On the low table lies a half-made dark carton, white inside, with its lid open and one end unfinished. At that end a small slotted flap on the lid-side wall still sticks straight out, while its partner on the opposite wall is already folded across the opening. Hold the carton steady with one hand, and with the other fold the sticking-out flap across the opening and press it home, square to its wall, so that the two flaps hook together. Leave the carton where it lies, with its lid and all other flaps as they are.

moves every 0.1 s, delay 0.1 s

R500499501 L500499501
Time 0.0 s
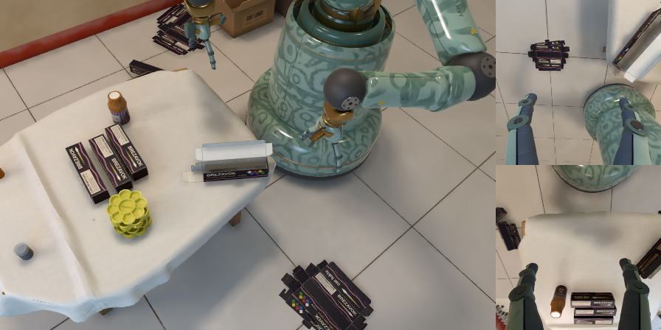C555 R480654442500600500562500422083t500451596i500549597e469614504 L544646363500600500437500578083t500550596i500451597e605607380

Rt500498499i500502499
Rt500491495i500509495
Rt500483489i500517489
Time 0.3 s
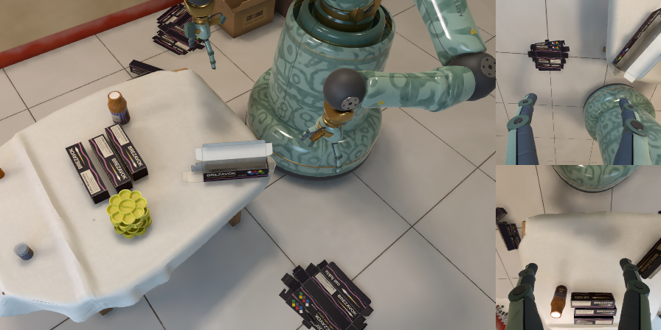C555 R479654442500600500562500422083t500449596i500550596e469614504 L544646363500600500437500578083t500550596i500451597e605607380

Rt500480485i500521485
Rt500485487i500517486
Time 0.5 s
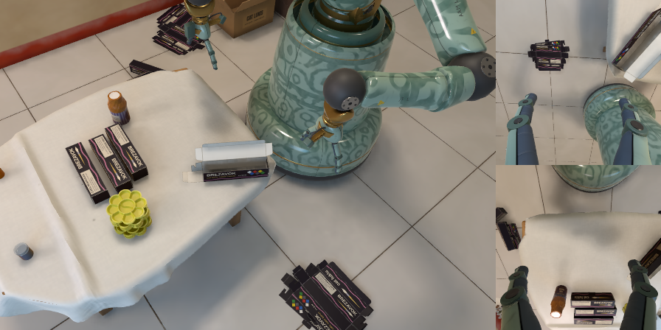C555 R479654442500600500562500422083t500439590i500560591e469614504 L544646363500600500437500578083t500550596i500451597e605607380

Ri500510491
hold
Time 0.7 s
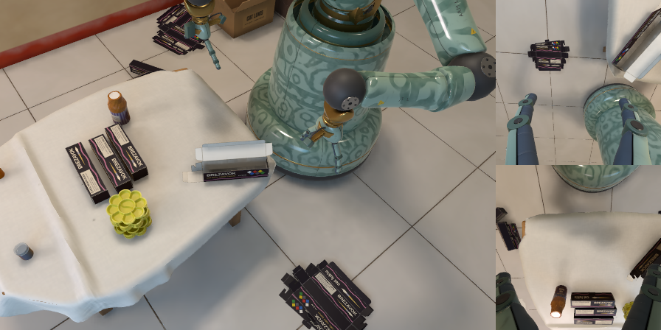C555 R479654442500600500562500422083t500429581i500571582e469614504 L544646363500600500437500578083t500550596i500451597e605607380

hold
R500500499499499501500
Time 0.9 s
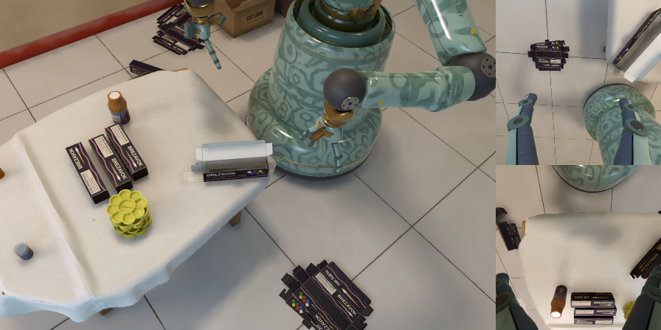C555 R479654442500600500562500422083t500429582i500572580e469614504 L544646363500600500437500578083t500550596i500451597e605607380

R499500493498496504500 L497501503500496500500
R497500486497492507500 L492503505500492499500
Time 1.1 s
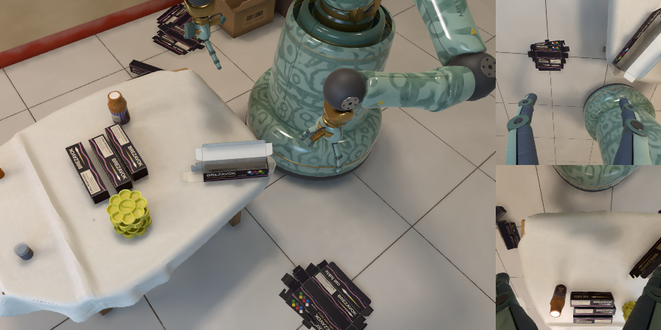C555 R479654441499600499563500423083t500429582i500573580e469614504 L544646363500600500437500577083t500550596i500451597e605607380

R493500478495487512500 L486507507500488499500
R491499470493482517500 L481509510500484499500
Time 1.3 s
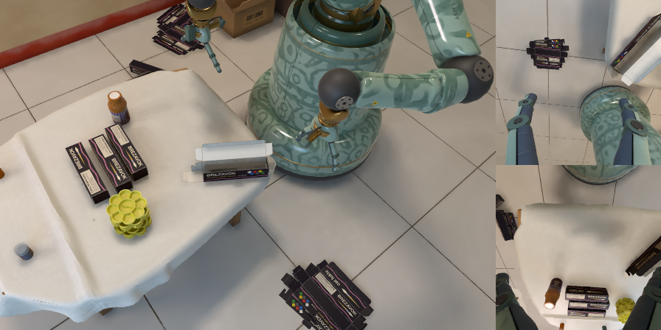C555 R478654437492600497569503427083t500429581i500573580e469614501 L542648365501600500431501573083t500550596i500451597e603609381

R490499464491479520500 L478511512500481498500
R489498461491478521500 L478513512500479498500
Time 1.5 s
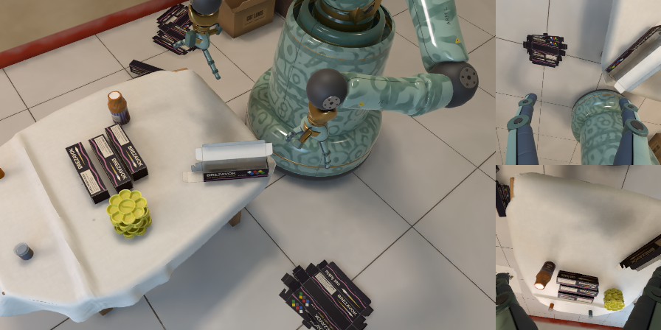C555 R475654430480597490578510438083t500429581i500573580e469614497 L537650367502600501422501563083t500550596i500451597e599613381

R489498460491477522500 L478515512500479498500
R489498460490477522500 L478516512500479498500
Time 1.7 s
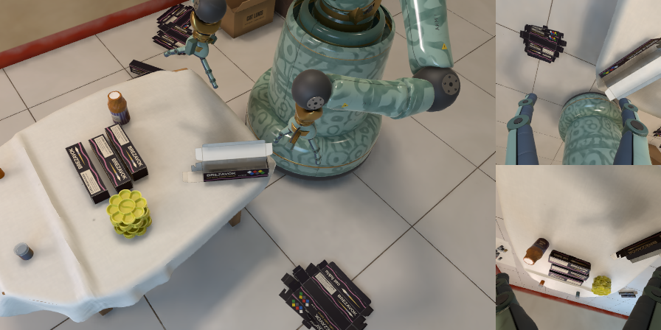C555 R472654421467592480585520451083t500429581i500573580e469613492 L533653370503600501413502550083t500550596i500451597e594617383

R488499460490477522500 L478517512501479498500
R488501460491477522500 L479518511501479499500
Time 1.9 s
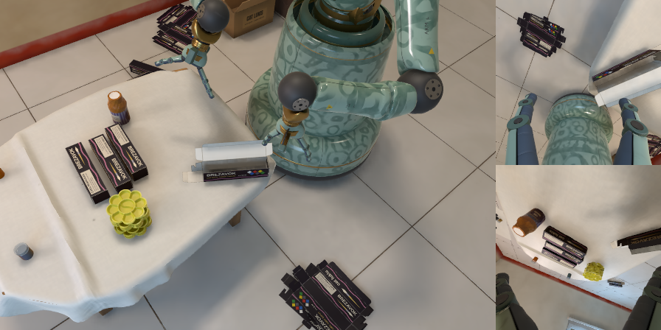C555 R469654412457584467588531464083t500429581i500573580e469613488 L528657372505600502407504536083t500550596i500451597e588621385

R488504461491477522500 L481519510501479499500
R488506462491477521500 L482520510501479499500
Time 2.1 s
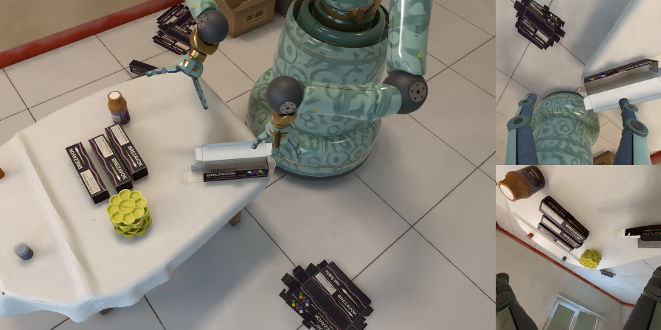C555 R466654403450574455587545477083t500429581i500573580e470612484 L524661375505600504402504521083t500550596i500451597e583625388

R490511466491479520500 L484520509501480499500
R492515472492481518500 L488518507501483499500
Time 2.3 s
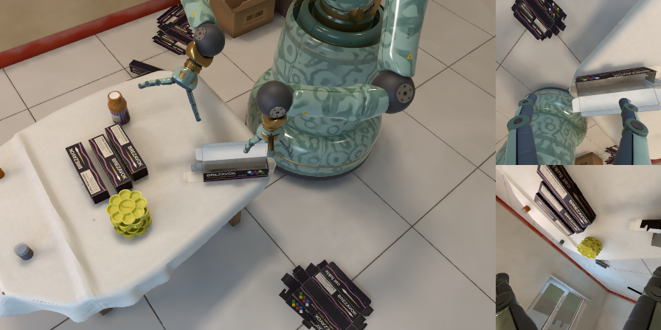C555 R463656395448563442581557488083t500429581i500573580e471612480 L520666377506600506400505505083t500550596i500451597e579628390

R495516482494485513500 L492514505501487499500
R496513490496490509500 L495510503500491499500e489507510
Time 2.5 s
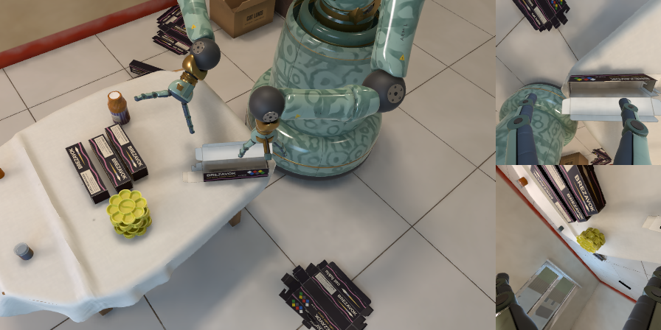C555 R461659389449553432574567496083t500429581i500573580e474614478 L518670378506600507400506494083t500550596i500451597e576630393

R498508495497494505500 L497506501500495500500e492506509
R500504498499497503500 L499503501500497500500e495504505
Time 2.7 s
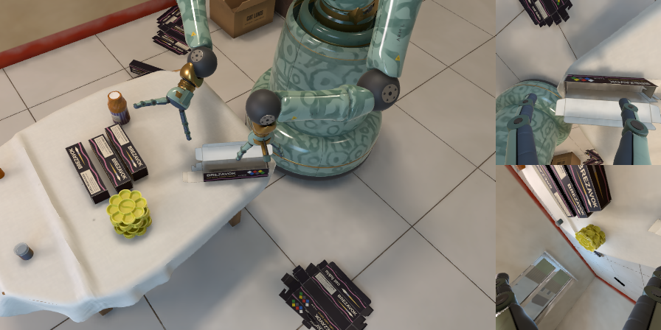C555 R460662388450549428571571499083t500429581i500573580e475615477 L517672379506600507401507488083t500550596i500451597e574631395

hold
hold
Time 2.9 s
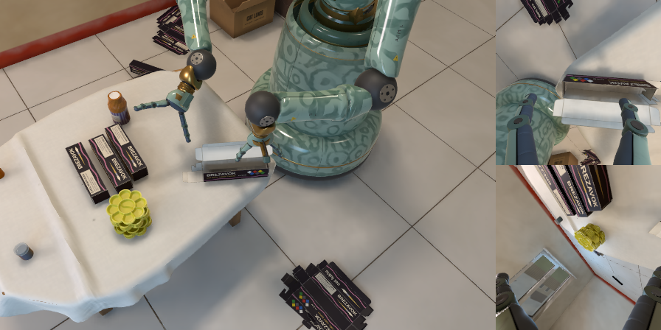C555 R460663387451548427570572500083t500429581i500573580e476616476 L516672379506600508401507486083t500550596i500451597e574632396

R500498501499500500500
R500499501
hold
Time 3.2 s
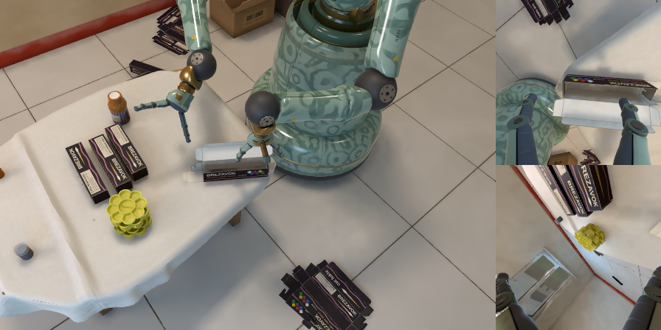C555 R460663387451547427569572500083t500429581i500573580e476616476 L516672379506600508401507486083t500550596i500451597e574633396

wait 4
R500498501 L501499501
L501498501
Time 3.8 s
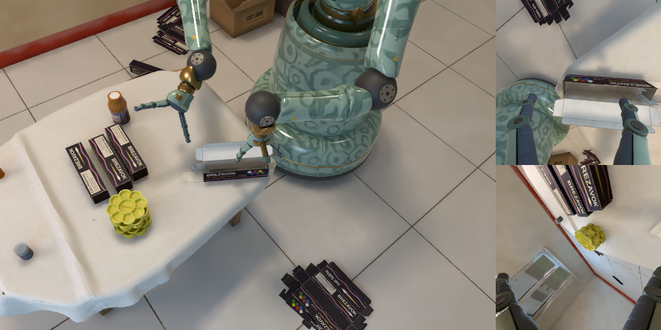C555 R460663387451547427569572500083t500429581i500573580e476617476 L516672379506600508401507486083t500550596i500451597e574633396

R500498501
hold
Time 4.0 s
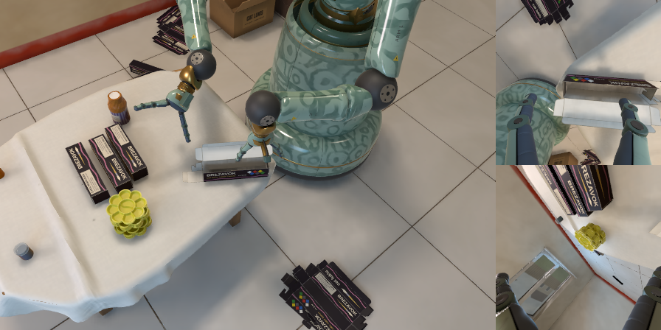C555 R460663387451547427570572500083t500429581i500573580e476616476 L517672379506600508401507486083t500550596i500451597e574633396

hold
R501508498 L499514509
R502517496500499500500 L497529517e495510517
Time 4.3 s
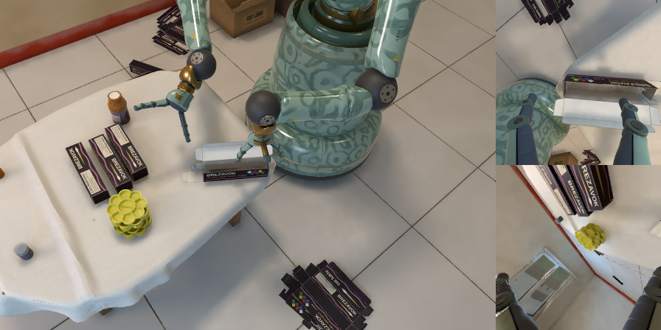C555 R460662387451547427569572500083t500429581i500573580e476616476 L517672379506600508401507486083t500550596i500451597e574633396

R503523495 L497537516e491513523
R503525494 L498537511500499500500e488512524
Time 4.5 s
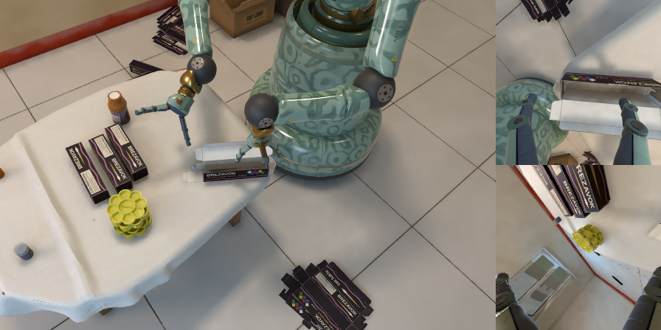C555 R460666386451547426569572500083t500429581i500573580e478618475 L516678382506600508401507486083t500550596i500451597e573635400

R503524495 L499531506e488508519
R502520497 L499522502e489505514
